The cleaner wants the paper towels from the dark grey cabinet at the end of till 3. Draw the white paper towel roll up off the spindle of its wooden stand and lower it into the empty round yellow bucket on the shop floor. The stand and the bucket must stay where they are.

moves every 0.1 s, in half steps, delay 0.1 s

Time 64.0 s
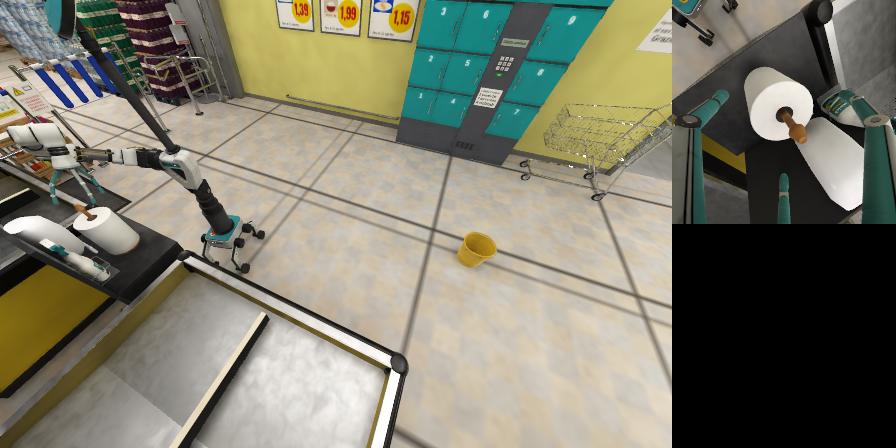C551 R198686443502592461505460408175t500404700i583548700m417548700e128661507

hold
hold
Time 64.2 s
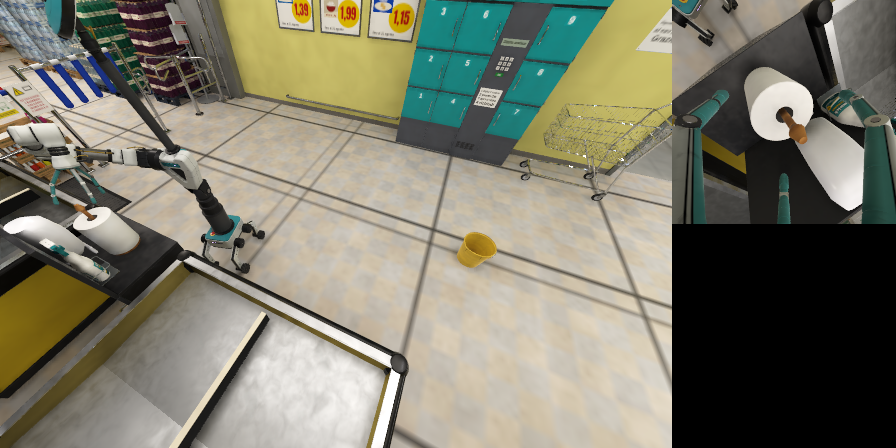C551 R199686443502592461505460408175t500404700i583548700m417548700e128661507

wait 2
R500516494502502500500
R500536484506502500500
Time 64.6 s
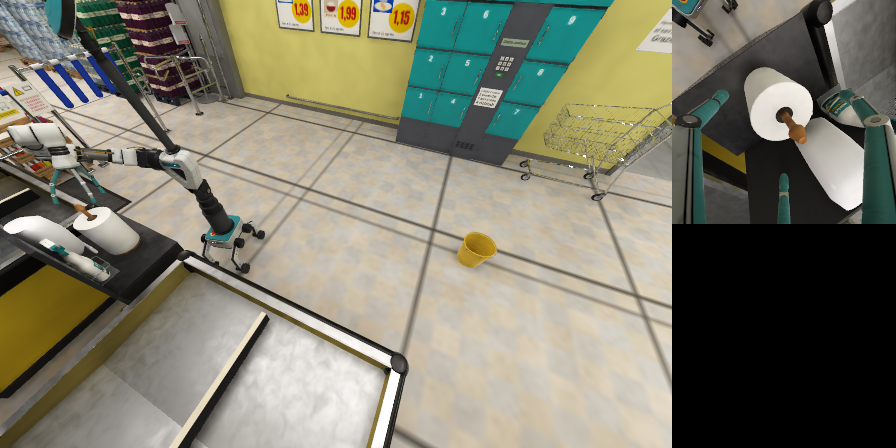C551 R199686443502592461505460408175t500404700i583548700m417548700e128661507

R496566470510502500500
R496586460512502500500
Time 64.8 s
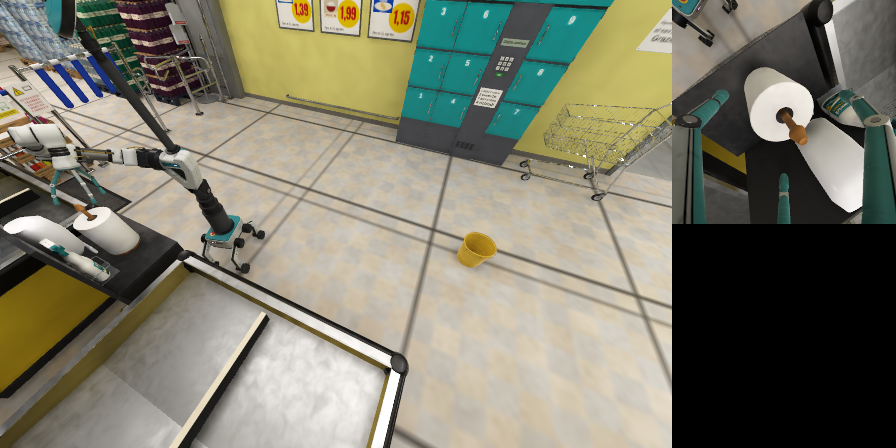C551 R198689442502592462504462408175t500404700i583548700m417548700e128663506

R496596458512502502500
R496596460510502502500
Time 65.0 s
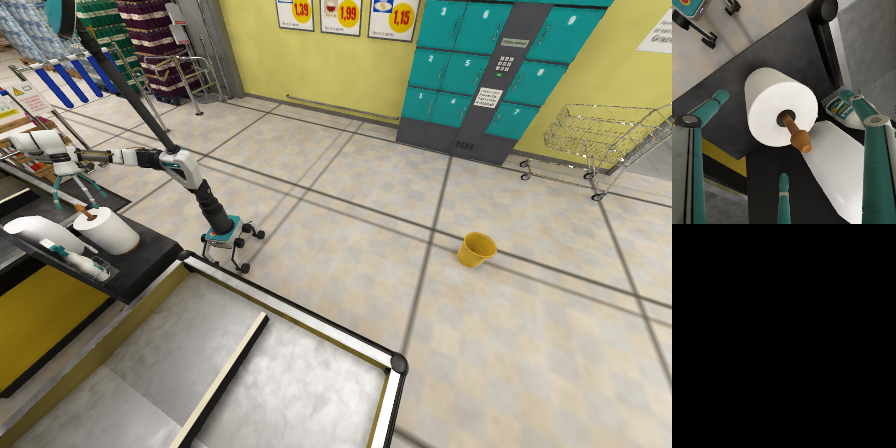C551 R198696439502594465504465406175t500404700i583548700m417548700e128667503

R498586468e492538484
R500576474
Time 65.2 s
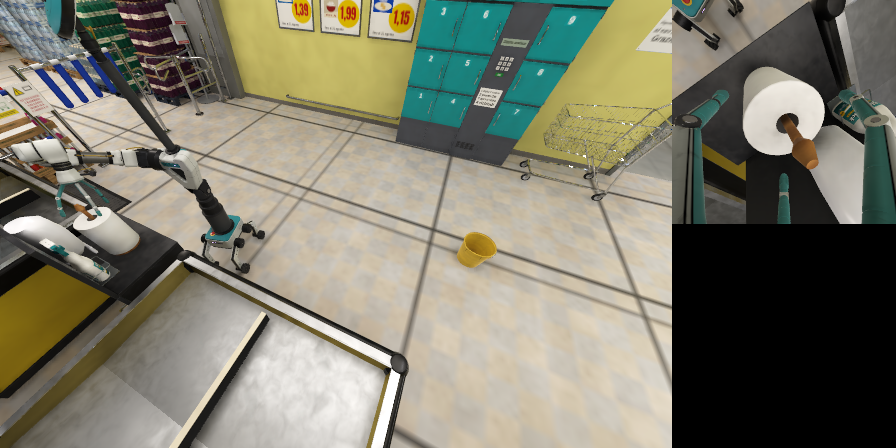C551 R197701437501595467504467406175t500404700i583548700m417548700e127668502

R502562480
R502552486t500503500i498499500m502499500
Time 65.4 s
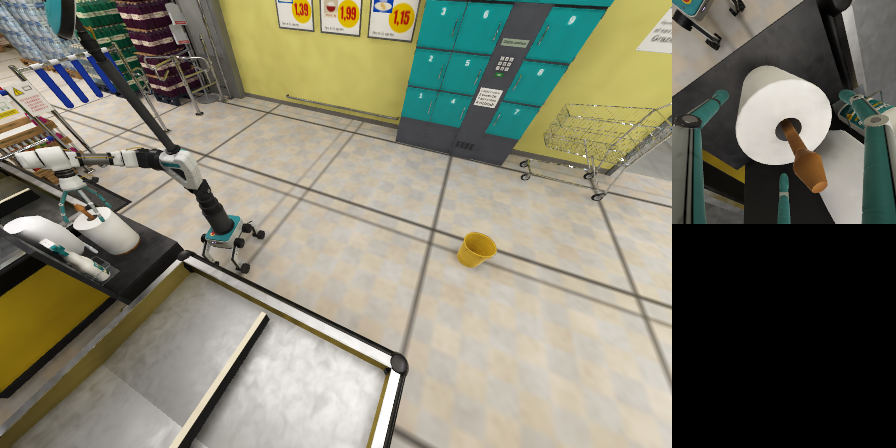C551 R197708434501595469503469405175t500404700i583548700m417548700e127671501

R502542490t500505500i496498500m504498500
R502534492t500505500i496498500m504498500
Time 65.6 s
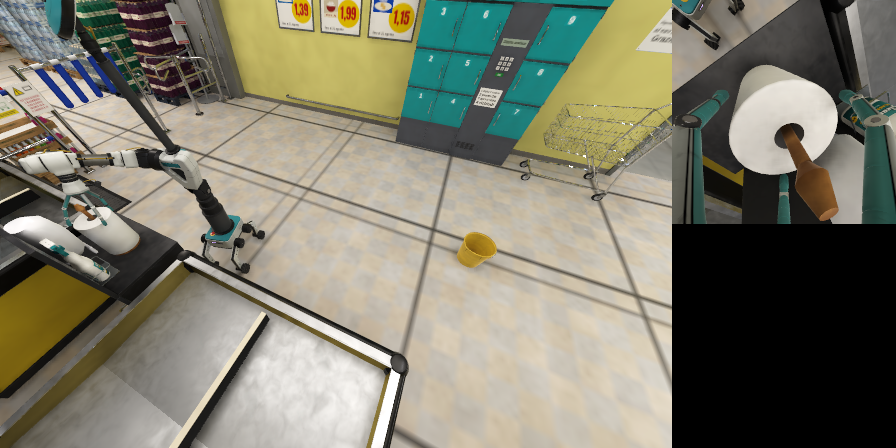C551 R197713433501595469503469405175t500405700i583548700m417548700e126673501

R502522496t500505500i496498500m504498500
Rt500505500i496498500m504498500
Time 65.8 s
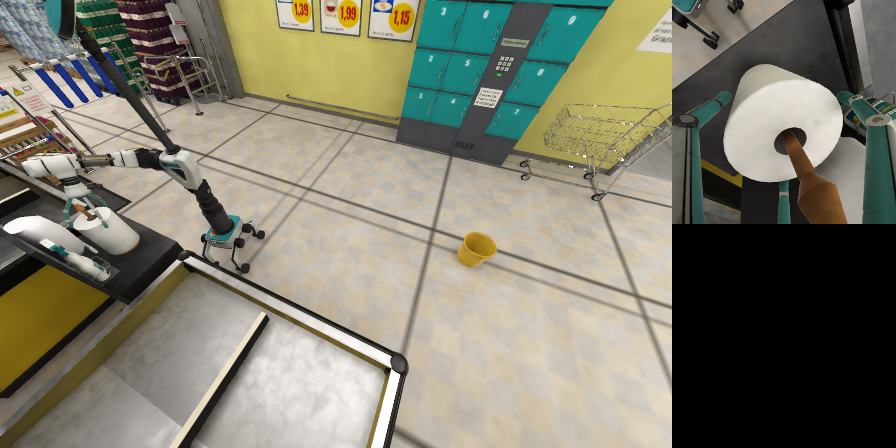C551 R197716432501595469503469405170t500409700i579546700m421546700e126674500

Rt500504500i496498500m504498500
Rt500499500i497498500m503498500
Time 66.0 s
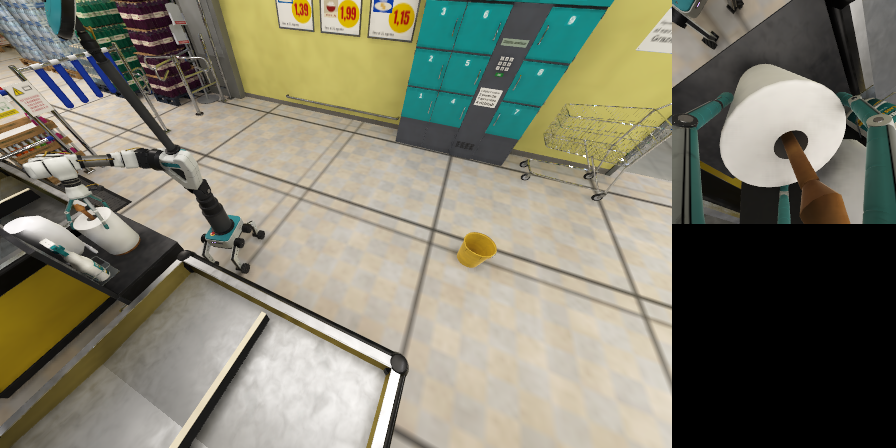C551 R197717432501595469503469405163t500412699i576544700m424544700e126675500

Rt500499500i497498499m503498499
Ri497498500m504498500
Ri496498500m504498500
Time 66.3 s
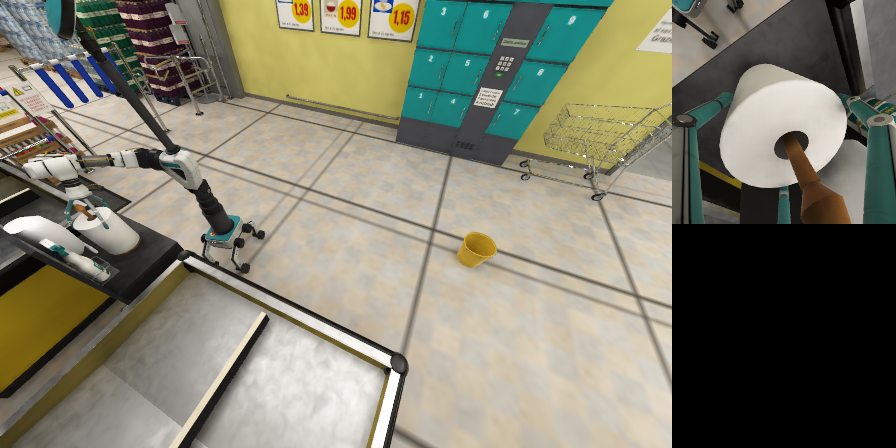C551 R197717432501595469503469405157t500411699i571541699m428542699e126675500

Ri495497500m499500500
Rt500508502i490494502m510494502
Rt500525504i470483503m531482503
R504498502500500500500t500542504i450471500m552470500
Rt500546503i444468498m557468498
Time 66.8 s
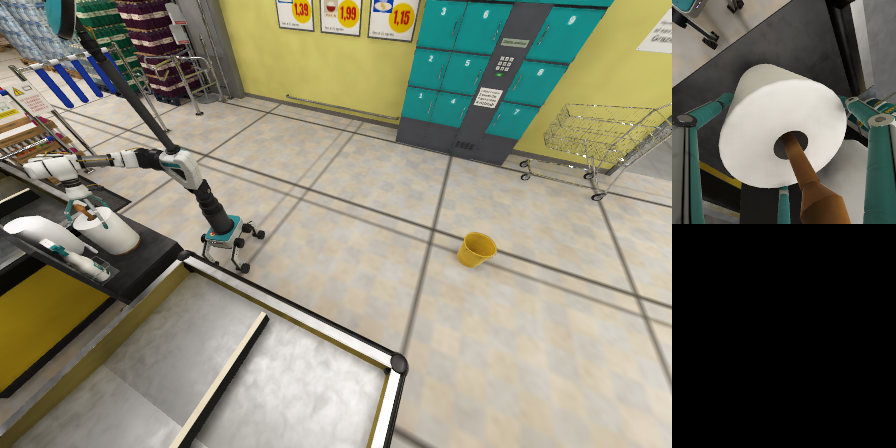C551 R197717432501595469503469405151t500414700i569540700m430540699e126675500

Rm556468498
Rm556467498
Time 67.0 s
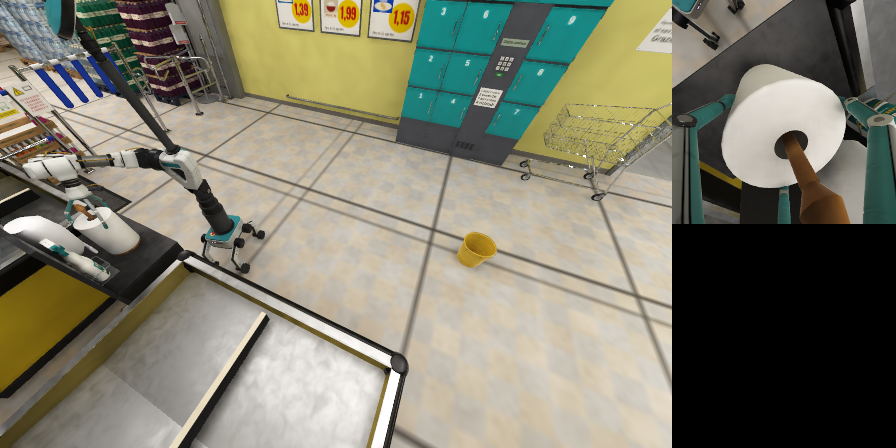C551 R197717432501595469504469405147t500417700i567539700m431541699e126675500

R502496502t500541503m557466497
R502486502
